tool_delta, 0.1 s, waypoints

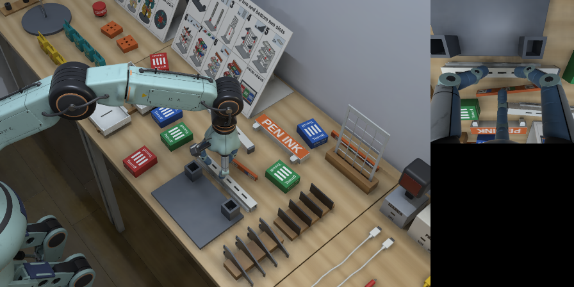R -2 1138 824, -7 100 -5, -17 4 98, 48, tips 0 -34 147, 27 16 147, -27 16 147. Base. Camera 2062, -1 79 62, 100 1 0

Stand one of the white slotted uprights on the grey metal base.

R497502508499499500489t500505500i499500500m501500500 B500500500
